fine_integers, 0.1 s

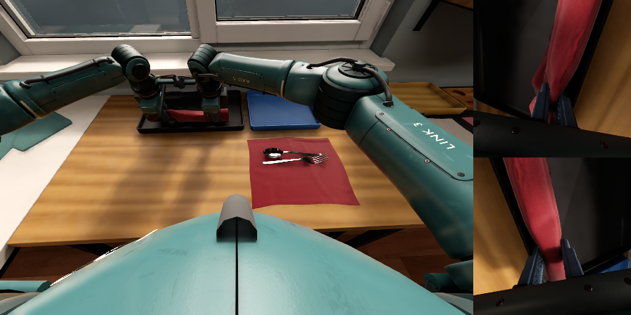R 595 72 52, 33 -1 -94, 94 3 33, 26. L 590 240 53, 32 0 -95, -95 -3 -32, 10. Base. Head 0 52. Camera 105 0 431, 62 0 -78, 0 -100 0
59483,7189,5183,20009,20635,3352,2646,58965,24014,5259,-20800,20107,-3476,976,0,0,0,7,8994

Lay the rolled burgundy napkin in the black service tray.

60634,7190,4564,19758,20372,3755,2370,60116,24015,4641,-20543,19859,-3895,842,-8,0,0,7,8983
